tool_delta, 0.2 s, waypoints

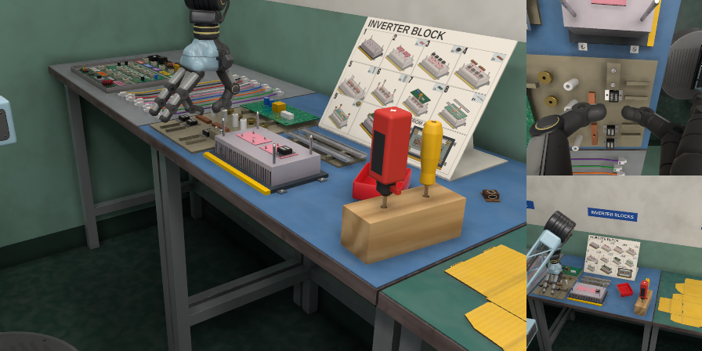R -135 398 1313, -2 100 -2, -83 -3 -55, 22, tips 0 -24 158, 30 125 157, 0 21 160, -30 125 157. Base. Camera 457, 0 40 92, 100 0 0

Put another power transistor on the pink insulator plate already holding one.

R499501514500499500499t500501500i500500500m500500500r500500501 B500500500
